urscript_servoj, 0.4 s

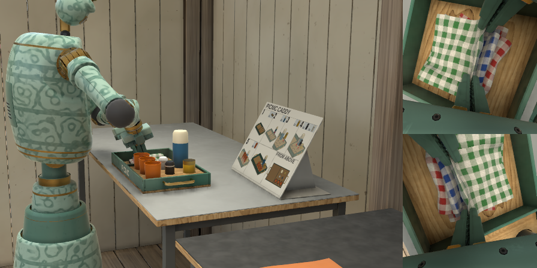R joints 35 64 -68 144 55 -87 15, 314 -205 62, 34 17 -92, 94 -6 34, 2. L joints 41 0 -80 110 59 -123 43, 313 -110 63, 33 -23 -92, -94 -7 -32, 3. Torso joints 340. Base. Camera -291 -2240 556, 38 91 -19, 92 -38 0
servoj([0.6034, 1.1255, -1.1945, 2.5054, 0.9562, -1.5269, 0.2627]) # right
rq_move(249) # right
servoj([0.7220, -0.0005, -1.3909, 1.9251, 1.0376, -2.1488, 0.7455]) # left
rq_move(247) # left
set_torso([0.340])
set_base([0.000, 0.000, 0.0000])

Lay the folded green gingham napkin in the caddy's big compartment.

servoj([0.6021, 1.1280, -1.1956, 2.5036, 0.9575, -1.5192, 0.2547]) # right
rq_move(253) # right
servoj([0.7198, -0.0008, -1.3904, 1.9251, 1.0426, -2.1521, 0.7468]) # left
rq_move(254) # left
set_base([0.000, 0.000, 0.0001])
